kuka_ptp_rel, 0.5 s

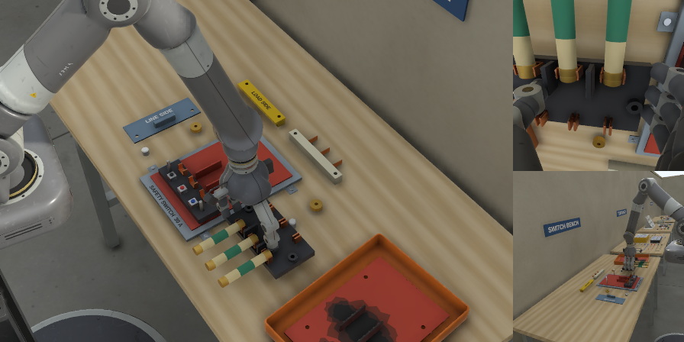R joints 11 40 -2 119 -22 21 -102, 511 -133 938, 3 -12 -99, -16 98 -12, 118, tips 0 -72 177, 30 68 178, 0 69 178, -30 70 178. Torso joints 909. Base. Camera 136 -1093 2293, 25 61 -75, 91 -42 -4

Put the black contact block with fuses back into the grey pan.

PTP_REL {A1 -13.38, A2 -4.91, A3 -0.57, A4 -1.59, A5 1.55, A6 9.10, A7 6.68}
GRIP(103.6)
